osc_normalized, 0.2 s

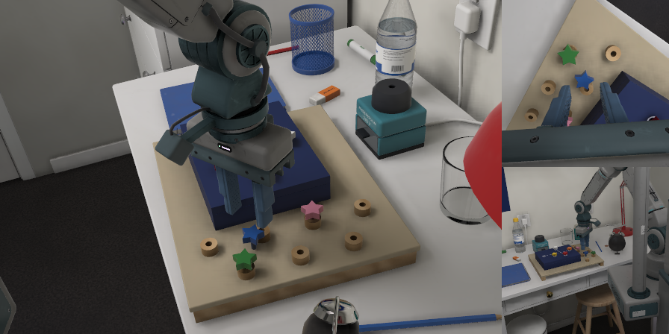R 458 276 97, 0 0 -100, -79 61 0, 36. Camera 499 -233 554, -5 79 -61, 100 -1 -10

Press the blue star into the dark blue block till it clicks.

[0.001, -0.010, -0.037, 0.003, 0.001, 0.058, 0.35]
